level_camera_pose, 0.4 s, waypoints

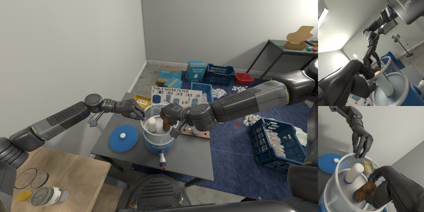R 42 457 299, -13 98 16, -62 -20 76, 35, tips 12 21 124, 23 70 125, 5 73 125, -10 42 56, -22 42 51. L -86 444 305, 64 77 -2, -77 64 1, 2, tips 16 -35 123, 25 -52 126, 7 -51 124, -10 -43 56, -22 -41 51. Base. Head -4 46. Camera 693, 0 76 65, 100 0 0
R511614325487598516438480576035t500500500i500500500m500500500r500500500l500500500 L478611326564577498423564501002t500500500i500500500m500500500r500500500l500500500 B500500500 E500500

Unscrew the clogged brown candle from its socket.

R511614325484598514429479567020t504528492i499488497m500487496r500499500l501500501 L479611326565576498424565502000t502487496i495512495m499503499l501501501
